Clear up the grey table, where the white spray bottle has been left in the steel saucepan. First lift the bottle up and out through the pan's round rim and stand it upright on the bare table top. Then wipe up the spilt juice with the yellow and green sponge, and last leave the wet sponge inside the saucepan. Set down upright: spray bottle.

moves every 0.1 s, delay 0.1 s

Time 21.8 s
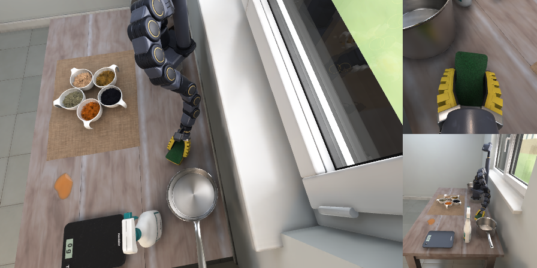C570 R473682299466566432411500545048e472606331

R463477476498508501500
R458485472498508502500
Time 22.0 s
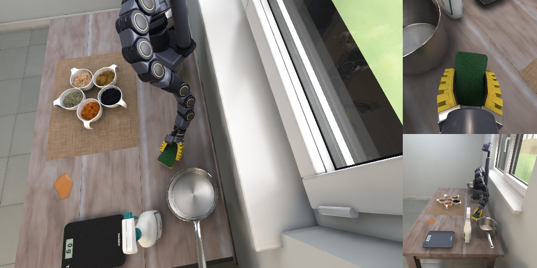C570 R466676294462565434413501550048e465601331

R456493471498509502500
R456498471497508502500
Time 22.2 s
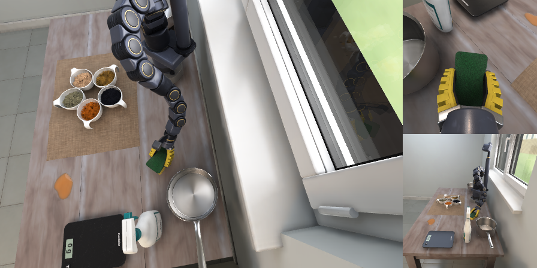C570 R456673287457563436417500556048e459598329

R455501471497507502500
R455502473498506502500
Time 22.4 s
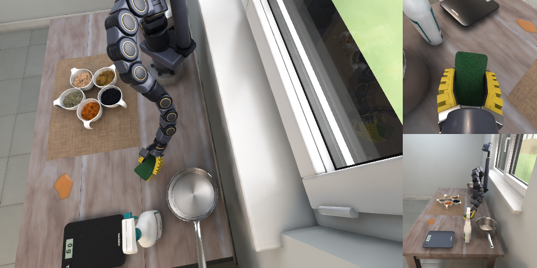C570 R446673281452561437420500560048e455599327

R455502473498506501500
R453502475499505501500
